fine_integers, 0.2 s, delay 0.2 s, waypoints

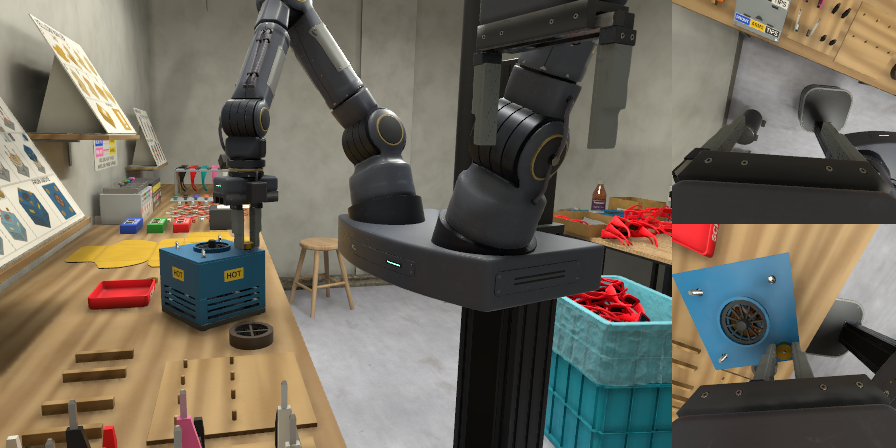R 369 -142 141, 0 0 -100, -97 -24 0, 22. L 299 439 343, 0 0 -100, 0 -100 0, 110. Base. Camera 654 744 337, -46 -87 -17, -88 47 2
36939,-14224,14142,-24736,19367,-11,2214,29904,43874,34319,-31414,-4,25,11000,0,0,0

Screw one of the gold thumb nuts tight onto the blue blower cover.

36979,-14184,14148,-23623,20727,-4,2814,29902,43844,34319,-31415,-4,15,11000,6,-44,13
